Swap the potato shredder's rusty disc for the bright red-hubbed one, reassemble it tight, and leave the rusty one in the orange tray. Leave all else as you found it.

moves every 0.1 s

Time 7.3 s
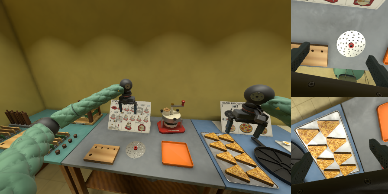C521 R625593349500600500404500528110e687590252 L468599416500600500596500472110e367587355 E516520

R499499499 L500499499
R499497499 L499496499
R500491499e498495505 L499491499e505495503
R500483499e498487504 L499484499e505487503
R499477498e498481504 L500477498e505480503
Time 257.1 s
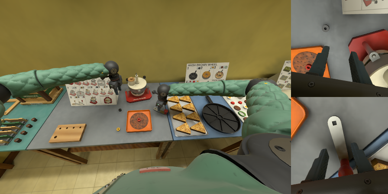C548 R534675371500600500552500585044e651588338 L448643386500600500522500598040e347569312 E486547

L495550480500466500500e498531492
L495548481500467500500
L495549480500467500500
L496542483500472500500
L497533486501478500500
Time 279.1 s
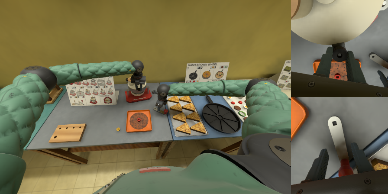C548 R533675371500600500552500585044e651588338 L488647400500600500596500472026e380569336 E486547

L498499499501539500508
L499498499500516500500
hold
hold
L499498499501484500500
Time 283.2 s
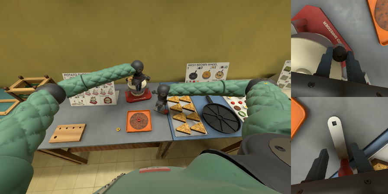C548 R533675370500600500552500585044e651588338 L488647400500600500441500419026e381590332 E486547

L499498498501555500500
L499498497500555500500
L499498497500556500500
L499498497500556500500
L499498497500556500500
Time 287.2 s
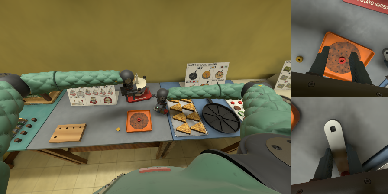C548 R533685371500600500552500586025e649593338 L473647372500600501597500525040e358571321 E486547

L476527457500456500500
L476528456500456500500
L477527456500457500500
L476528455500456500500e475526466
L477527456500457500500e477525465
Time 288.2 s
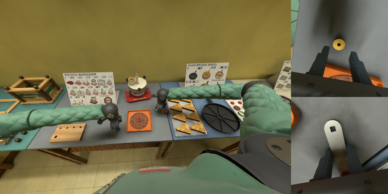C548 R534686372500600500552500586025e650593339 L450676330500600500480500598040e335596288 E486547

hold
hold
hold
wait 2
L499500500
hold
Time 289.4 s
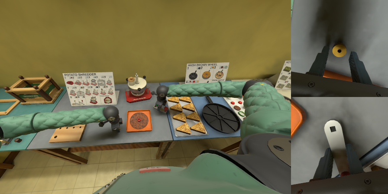C548 R532677373500600500548500588025e649590339 L450684329500600500479500598040e335599287 E486547

R485461518500490500500e487486517 L499512499
R481457522500488500500e483484521
R479454525500487500500e480484522
R480455525500487500500
R480454525501486500500
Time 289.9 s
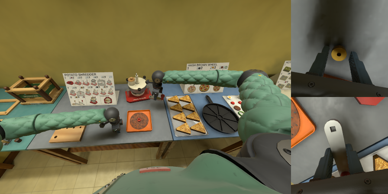C548 R523655386500600500527500596025e643582348 L450686329500600500479500598040e336601286 E486547

R481455525501486500500
R480455525500487500500
R480455525500487500500
R480455524500486500500
R480456524500487500500e473481520
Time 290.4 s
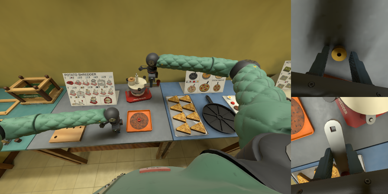C548 R512631400500600500501500600025e633573357 L450686329500600500479500598040e336601286 E486547

R478457527501487499500
R477461530501486499500
R473472534500485500500
R471483537500485500500
R475494531501488500500
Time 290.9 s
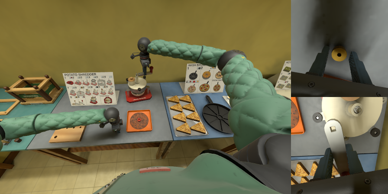C548 R499617418501600499475501597025e617565367 L450686329500600500479500598040e336601286 E486547

R481500523501492500500
R491501511501496501500
hold
hold
L501499498500500500460
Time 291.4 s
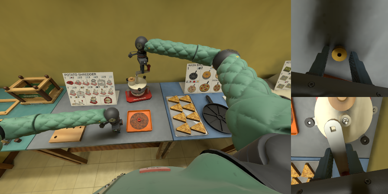C548 R496618423500600500470500595025e611566369 L450686329500600500479500598040e336601286 E486547

L500499499
hold
hold
R500498499
R500498499
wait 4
L501499499
hold
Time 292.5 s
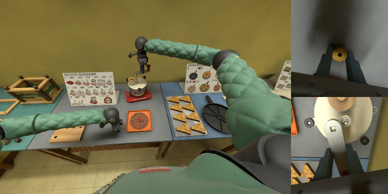C548 R496618423500600500470500595025e611566370 L451686329500600500479500598026e336601286 E486547

hold
hold
R498499505
R496499511
R496501512500499500500
R498504509
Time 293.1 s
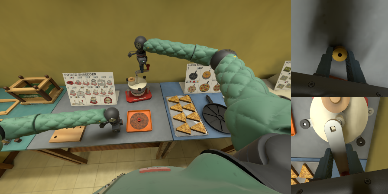C548 R494618426500600500470500595025e608566371 L450686329500600500479500598026e336601286 E486547

R499506505
R500506501
R501506499
R501506498
R500506498
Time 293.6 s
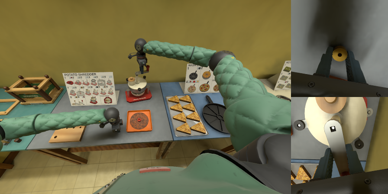C548 R494623428500600500469500595025e608568371 L451686329500600500479500598026e336601286 E486547

R500506499
R500506499
R500506499
hold
hold
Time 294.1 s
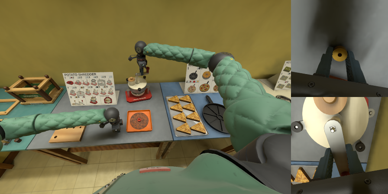C548 R494626428499600500469500595025e607570370 L451686329500600500479500598026e336601286 E486547

R500501499500500499529
hold
hold
hold
R501497498500500501500 L501497499
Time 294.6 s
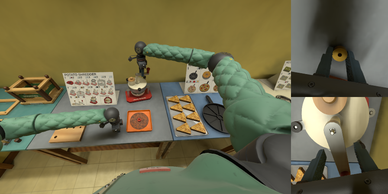C548 R494627429500600500469500595054e607570371 L451686329500600500479500598026e336601286 E486547

R503495499497500509500 L501489500500499500500
R506493500494500518500 L502479503500496500500
R511490501492500526500 L506473513500487500500
R512488502490500532500 L510471524500477500500e509495516
R513489503489501535500 L513468534500469500500e514496522
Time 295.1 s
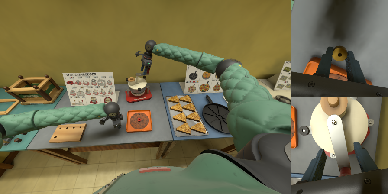C548 R497623429466593489469500595054e621578363 L453676334500600500462500592026e337599290 E486547

R513490503488501536500 L514465540500464500500e517499524
R512492503489500535500 L514465541500462500500e519500525
R512493503489500534500 L513464541501461500500e520498526
R511494502491501529500 L513464540501461500500
R509495501493501523475 L513464539500462500500
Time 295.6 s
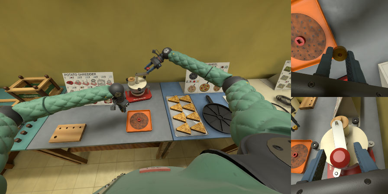C548 R503620431419553475470500595054e632596350 L460657356500600500411500545026e346597302 E486547

R505496500496500513500 L513463541500461500500
L514463542501460500500
R498498499500500501500 L514464541501461500500
L514464540500461500500
L514464540500462501500
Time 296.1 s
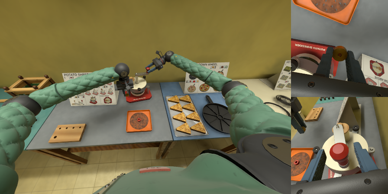C548 R505619431414543473470500595054e633601348 L467639377500600500402500480026e359594315 E486547

L514464540501462501500
L514464541501461500500
L514466541501461500500e530475528
L515467544501460500500e530464529
L514470545501461500500
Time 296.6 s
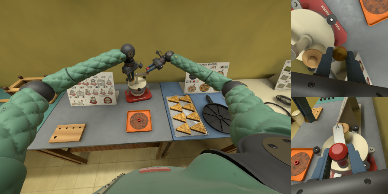C548 R505619431414543473470500595031e633601347 L476620402500600500446500416026e374583329 E486547

L515474544500462500500
R499498498 L515476543501464500500
L512481535501471500500
L507486524501479500500
L503491512501488500500
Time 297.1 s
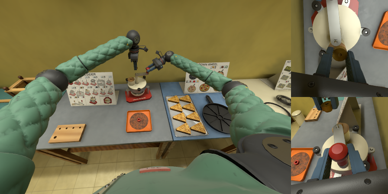C548 R504619431414543473470500595031e632601347 L483609423500600499502499400026e390576339 E486547

hold
hold
hold
hold
hold
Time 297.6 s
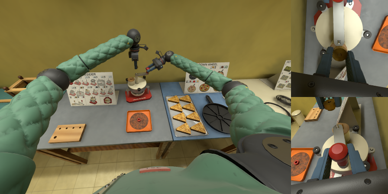C548 R504619431414543473470500595031e633601347 L483609424500600500505500400026e391575339 E486547

R500497498 L499507499500497500500
R499496498 L498516499500493499500
R499495499 L497522499500491499500
R499495499 L497521499500491500500
L498517498500494500500
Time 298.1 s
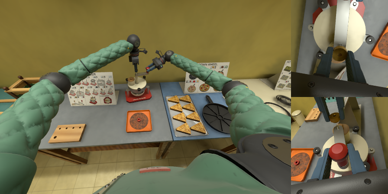C548 R504619431414543473470500595031e633601347 L482616424500600500515500401026e391580338 E486547

R500497498 L499511498
L500507498
L500506498
hold
hold
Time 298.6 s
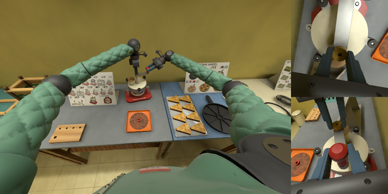C548 R504618431414543473470500595031e633601347 L482622424500600500519500402026e390583337 E486547

hold
L499501499500522500500
L499501499500545500500
L500501499500555500500
L500501499500555500500
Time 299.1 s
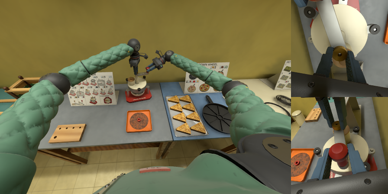C548 R504618431414543473470500595031e633601347 L482622424500600500477500403026e390580338 E486547

L500501499500555500500
L500501499501554500500
L500501499501555499500
R500498499500500500500 L500501498500555499500
L500501498500556500500
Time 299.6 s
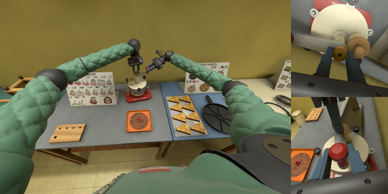C548 R504618431414543473470500595031e633601348 L483622425500600500405500467026e389574339 E486547

L500501498500556500500
L500501498500555499500
L500501498500556499500
L499501498500556499500
L499501497500554499500
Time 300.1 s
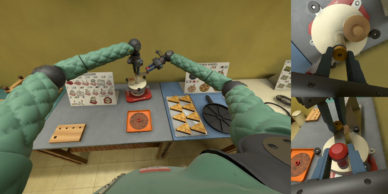C548 R504618431414542473470500595031e633601347 L483622425499600500423500564026e389570339 E486547

L499501497500555500500
L499501498500555500500
L499501498500555500500
L499501498500555500500
L498501498500556499500
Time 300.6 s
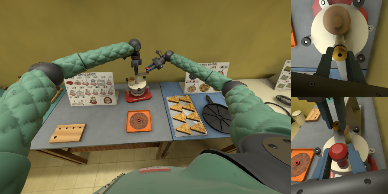C548 R504618431414543473470500595031e633601348 L483622424499600500524500597026e388567339 E486547

L498501498500555499500
L498501498500555500500
L498501498500555500500
L498501499500556500500
L498501499501555499500
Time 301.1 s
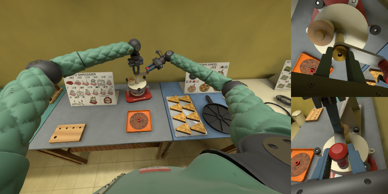C548 R504618431414543473470500595031e633601348 L483622424499600499595501531026e388564340 E486547

L498501498501555499500
L498501498500555500514
L499501499500542500508
L499501499500520500500
hold
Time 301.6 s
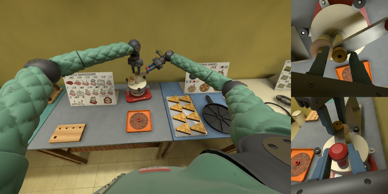C548 R504618431414542473470500595031e633601347 L483623424500600500590500456040e387563339 E486547

hold
L499497498500486499500
L500497498500464499500
L500498498500450500500
L500499499500446500500e508511502
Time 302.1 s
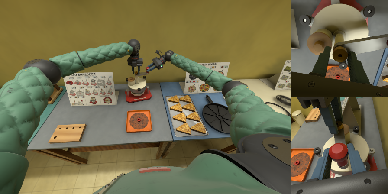C548 R504618431414543473470500595031e633601347 L483623424500600500599500488034e387564339 E486547

L499499499500446500500
L499499498500445500500
L499498498500446500500
L499498499500446500500
L499498499500445500500
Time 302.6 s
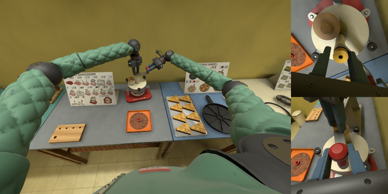C548 R504618431414543473470500595031e633601347 L482623424500600500554500584034e387567339 E486547

L500499498500446500500
L499499498501446500500
L499498499501446500500
L499498499500445500500
L500499498500446500500
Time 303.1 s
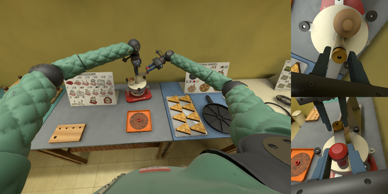C548 R504618431414543473470500595031e633601347 L482623424500600500467500594034e388569339 E486547

L500499498500445500500e509512502
L499498499500446500500
L499498499500445500500
L499498498500447500500
L500499498500446500500
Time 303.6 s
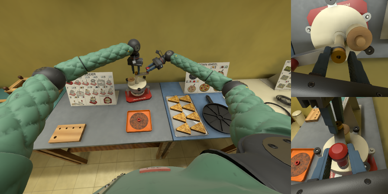C548 R504618431414543473470500595031e633601347 L482623424500600500402500521034e388573338 E486547

L500498499501446500500
L500498499500445500500
L499498499500444500500
L499498498500446500500e511514502
L499498498500447500500
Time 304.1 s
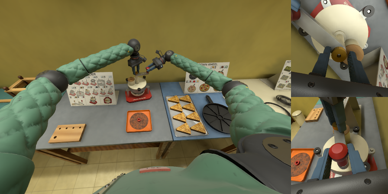C548 R504618431414543473470500595031e633601347 L482622424500600500439500421034e389578338 E486547

L500499498500446500500
L500499499500445500500
L500499499500452500466
L499498499500472500500
hold
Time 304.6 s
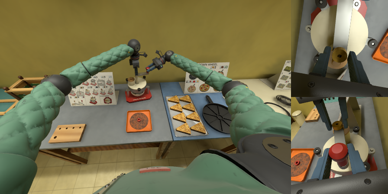C548 R504619431414542473470500595031e633601347 L483623424500600500519500402034e390583337 E486547

hold
hold
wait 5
L498498498
hold
hold
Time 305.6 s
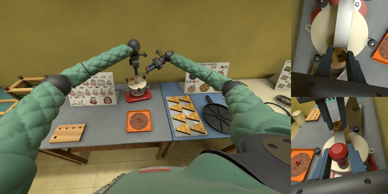C548 R504619431414542473470500595031e633601347 L482623424500600500519500402026e390583337 E486547

hold
L499498498500522501500
L499498498500545501500
L499498498500554500500
L498498498500555500500
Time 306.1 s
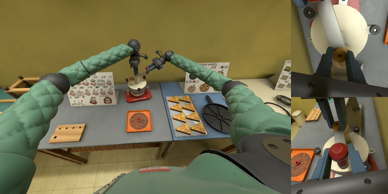C548 R504619431414542473470500595031e633601347 L482623424500600500468500405026e389580338 E486547

L498498498500555500500
L499498498500555500500
L499498498500555501500
L499498497500555500500
L499498497500556500500
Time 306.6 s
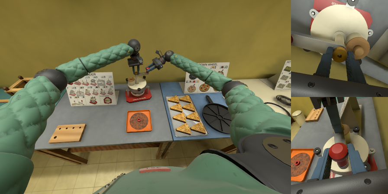C548 R504619430414542473470500595031e633601347 L483623424500600500405500468026e388575338 E486547

L498498498500556500500
L498498498500555500500
L498498497500554500500
R501497499 L498498497500555500500
L498498498500555500500
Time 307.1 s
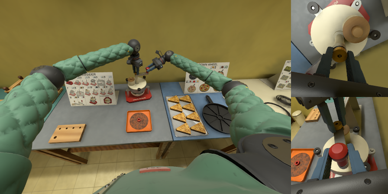C548 R504619430414542473470500595031e633601347 L483623424500600500430500571026e387571338 E486547

L498498498500555500500
L498498498499556500500
L498498498499554501500
L498498498500555501500
L498498498500555500500
